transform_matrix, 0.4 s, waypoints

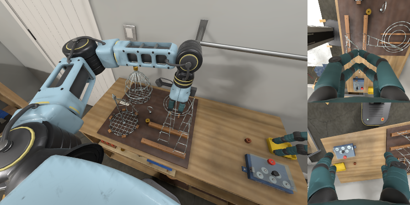R 387 -275 348, 0 0 -100, 0 100 0, 112, tips 19 -66 131, 19 66 131, -19 66 131, -19 -66 131. L 408 98 292, -3 -1 -100, 99 16 -4, 0, tips 19 6 131, 19 -7 132, -19 -4 131, -19 6 130. Base. Head 30 50. Camera 121 37 666, 55 32 -77, 50 -87 0
right matrix: -1.000 0.000 -0.002 0.387 0.000 1.000 0.001 -0.275 0.002 0.001 -1.000 0.348; gripper: 0.112; thumb: 0.019 -0.066 0.131; index: 0.019 0.066 0.131; middle: -0.019 0.066 0.131; ring: -0.019 -0.066 0.131
left matrix: -0.160 0.986 -0.035 0.408 0.987 0.160 -0.007 0.098 -0.001 -0.036 -0.999 0.292; gripper: 0.000; thumb: 0.019 0.006 0.131; index: 0.019 -0.007 0.132; middle: -0.019 -0.004 0.131; ring: -0.019 0.006 0.130
base: 0.000 0.000 0.000
head: 0.523 0.873

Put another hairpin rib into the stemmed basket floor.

right matrix: -1.000 0.000 -0.003 0.386 0.000 1.000 0.000 -0.274 0.003 0.000 -1.000 0.348
left matrix: 0.253 0.967 -0.036 0.362 0.967 -0.253 0.013 0.178 0.004 -0.038 -0.999 0.318; thumb: 0.019 -0.007 0.124; index: 0.019 0.014 0.120; middle: -0.019 0.014 0.120; ring: -0.019 -0.010 0.121
